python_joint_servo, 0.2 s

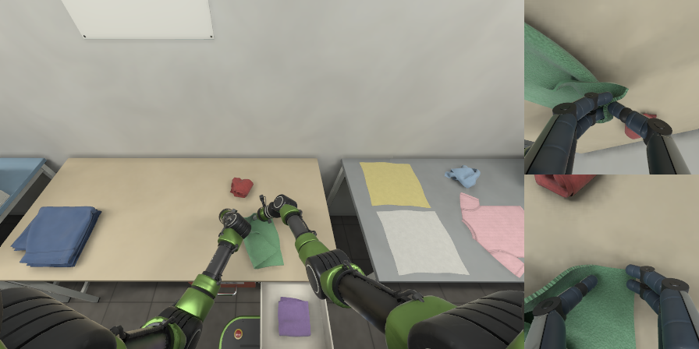R joints -16 22 46 45 -58 53, 615 -10 801, 43 7 -90, 36 -93 10, 39, tips 0 -28 145, 12 28 147, -12 28 147. L joints -21 1 83 -47 -60 -78, 556 117 854, 38 -13 -92, 53 84 10, 0, tips 0 3 140, 12 -7 144, -12 -9 145. Torso joints 762. Base. Head 0 52. Camera 108 0 1762, 62 0 -78, 0 -100 0
right.servo_j([-0.272, 0.385, 0.809, 0.784, -1.014, 0.922])
right.gripper.move(0.039)
right.move_thumb(0.000, -0.028, 0.145)
right.move_index(0.012, 0.028, 0.147)
right.move_middle(-0.012, 0.028, 0.147)
left.servo_j([-0.364, 0.011, 1.446, -0.825, -1.045, -1.357])
left.gripper.move(0.000)
left.move_thumb(0.000, 0.003, 0.140)
left.move_index(0.012, -0.007, 0.144)
left.move_middle(-0.012, -0.009, 0.145)
torso.move(0.762)
base.move(0.000, 0.000, 0.000)
head.move(0.001, 0.900)

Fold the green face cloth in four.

right.servo_j([-0.274, 0.388, 0.797, 0.782, -1.007, 0.920])
right.gripper.move(0.031)
right.move_thumb(0.000, -0.022, 0.144)
right.move_index(0.012, 0.022, 0.146)
right.move_middle(-0.012, 0.022, 0.146)
left.servo_j([-0.364, 0.012, 1.445, -0.825, -1.045, -1.358])
left.move_thumb(0.000, -0.013, 0.131)
left.move_index(0.012, 0.009, 0.136)
left.move_middle(-0.012, 0.009, 0.136)
head.move(0.004, 0.901)
